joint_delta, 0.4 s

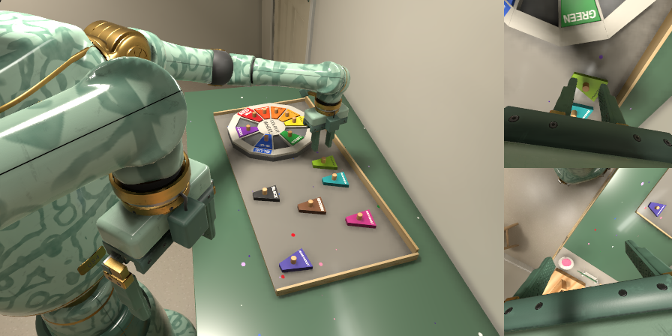R joints 126 17 -97 99 -96 106 -134, 411 -28 378, 0 0 -100, 0 100 0, 110. L joints 4 61 11 77 95 -110 -17, 349 631 74, -1 1 -100, 58 81 0, 34. Torso joints 341. Base. Camera 616 -193 749, -39 63 -67, 86 51 -1

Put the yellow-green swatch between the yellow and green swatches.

R499500500500500500500500 L550481454486478505485500 B500500500
